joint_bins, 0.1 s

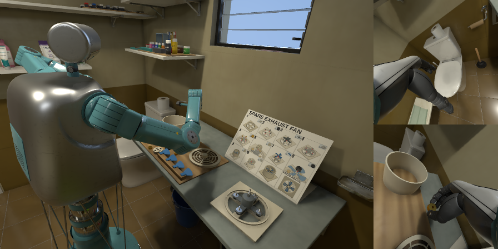R joints 61 22 -37 85 44 -81 7, 612 -137 163, 0 1 -100, 88 48 0, 17, tips 16 30 124, 24 63 125, 6 61 125. L joints 28 112 -45 136 45 -48 86, 366 446 156, 0 0 -100, -91 -42 0, 96, tips 15 12 123, 21 -106 124, 4 -106 125. Torso joints 316. Base. Camera -194 -767 627, 69 59 -42, 66 -75 4

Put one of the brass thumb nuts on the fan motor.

115 137 150 130 128 127 115 5 128 128 128 128 128 128 128 128 128 128 128 128 128 128 128 128 255 128 128 128 128 128 128 128 128 128 128 128 128 128
